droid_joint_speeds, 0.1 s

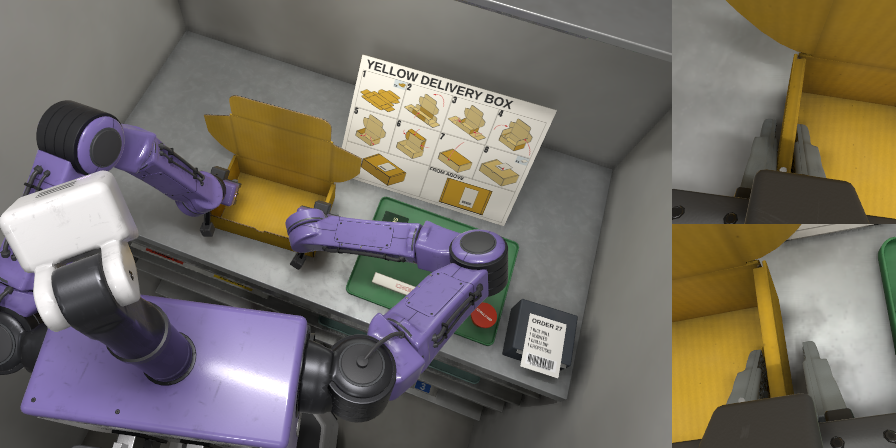R joints 78 44 69 118 -124 -87 128, 482 -147 30, 56 -10 -82, -17 -99 0, 34. L joints 122 -11 18 107 30 30 -44, 533 92 34, 58 -4 -81, -18 -98 -7, 16. Torso joints 784. Base. Camera -74 -209 1186, 42 3 -91, 13 -99 3

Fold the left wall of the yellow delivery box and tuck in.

[0.01, -0.01, 0.01, -0.02, 0.02, 0.01, -0.02, 0.64, -0.18, 0.11, 0.03, -0.11, -0.03, 0.09, -0.17, 0.88, -0.004, 0.000, 0.000, 0.00]
